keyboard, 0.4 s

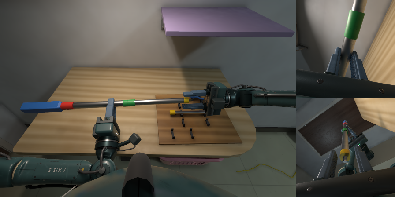R 134 347 327, -100 3 -4, 4 95 -30, 38. L -125 352 313, -6 -17 98, 1 98 18, 21. Base. Head -3 46. Camera 529, 0 72 70, 100 0 0

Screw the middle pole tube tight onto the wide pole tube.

R> d13 f5 w5 i39 q3 l3 L> a79 r1 s4 x20
